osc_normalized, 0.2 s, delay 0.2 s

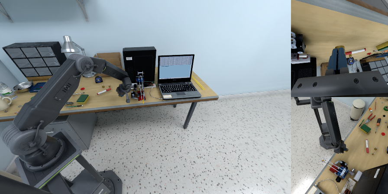R 530 129 77, 7 54 -84, -97 25 8, 1. Camera 88 -449 636, 61 46 -64, 60 -80 0

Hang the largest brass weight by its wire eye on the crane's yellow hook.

[-0.005, -0.054, 0.014, -0.031, 0.021, -0.222, 1.00]
